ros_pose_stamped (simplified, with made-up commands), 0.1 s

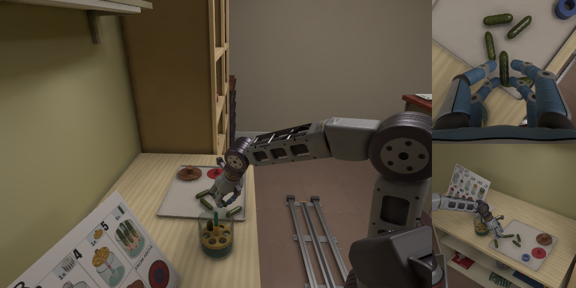R 805 38 70, 42 -10 -90, -21 -98 1, 23, tips 18 -20 147, 18 19 147, -18 16 150, -18 -15 149. Base. Camera 271 539 626, 68 -60 -42, -67 -74 -3
pose: {position: {x: 0.8047, y: 0.0377, z: 0.0704}, orientation: {x: 0.970, y: -0.102, z: 0.220, w: 0.027}}
gripper: {position: 0.0230}
thumb: {thumb_x: 0.0184, thumb_y: -0.0196, thumb_z: 0.1466}
index: {index_x: 0.0184, index_y: 0.0195, index_z: 0.1466}
middle: {middle_x: -0.0184, middle_y: 0.0159, middle_z: 0.1497}
ring: {ring_x: -0.0184, ring_y: -0.0149, ring_z: 0.1491}
base: {forward: 0.0000, left: 0.0000, turn_left: 0.000}

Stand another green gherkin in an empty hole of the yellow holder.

pose: {position: {x: 0.7872, y: 0.0411, z: 0.0891}, orientation: {x: 0.981, y: -0.026, z: 0.191, w: 0.009}}
gripper: {position: 0.0232}
thumb: {thumb_x: 0.0184, thumb_y: -0.0191, thumb_z: 0.1466}
index: {index_x: 0.0184, index_y: 0.0191, index_z: 0.1465}
middle: {middle_x: -0.0184, middle_y: 0.0107, middle_z: 0.1483}
ring: {ring_x: -0.0184, ring_y: -0.0095, ring_z: 0.1475}
